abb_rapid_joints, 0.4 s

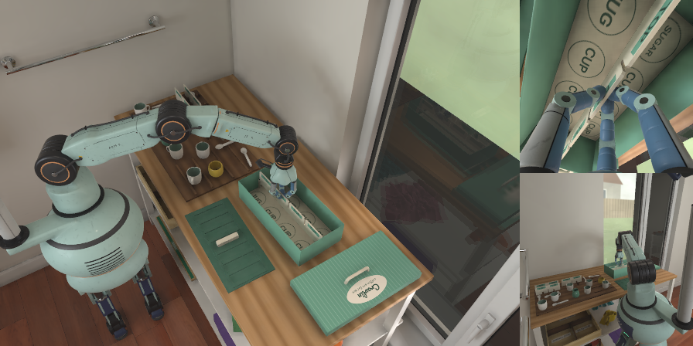R joints 115 71 45 5 68 -31, -320 -621 85, -3 4 -100, 7 -100 -4, 0, tips 0 -9 146, 5 5 146, -6 5 145. Torso joints 281. Base. Camera -1138 -50 1274, 58 -34 -73, -51 -86 0
MoveAbsJ [114.6,70.6,45.5,5.0,68.4,-30.6], vmax, fine, tool0;
g_MoveTo 0.0;
Set_thumb [0.0,-8.9,146.4];
Set_index [5.1,5.1,146.0];
Set_middle [-5.6,5.2,145.4];
Set_torso [281.1];
Set_base [0.0,0.0,0.0];

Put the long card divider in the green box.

MoveAbsJ [114.4,72.3,46.1,5.1,65.9,-30.5], vmax, fine, tool0;
g_MoveTo 20.2;
Set_thumb [0.0,13.0,133.2];
Set_index [-18.4,-10.8,125.4];
Set_middle [17.7,-10.1,126.2];
